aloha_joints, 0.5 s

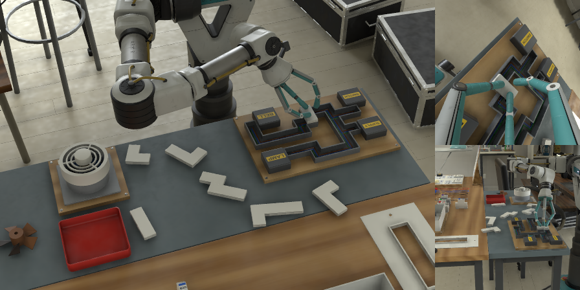R joints 94 17 -88 129 -111 65 -80, 302 187 53, 12 55 -83, 94 20 27, 22, tips 0 -13 197, 17 10 200, -12 13 199. Torso joints 277. Camera 1679 -414 1372, -69 17 -70, 27 96 -3
[1.639, 0.300, -1.539, 2.250, -1.933, 1.126, -1.405, 0.12, 0.000, -0.013, 0.197, 0.017, 0.010, 0.200, -0.012, 0.013, 0.199, 0.277]

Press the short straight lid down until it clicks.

[1.771, 0.346, -1.497, 2.338, -1.930, 1.322, -1.234, 0.43, 0.000, -0.049, 0.201, 0.029, 0.017, 0.200, -0.041, 0.016, 0.200, 0.276]
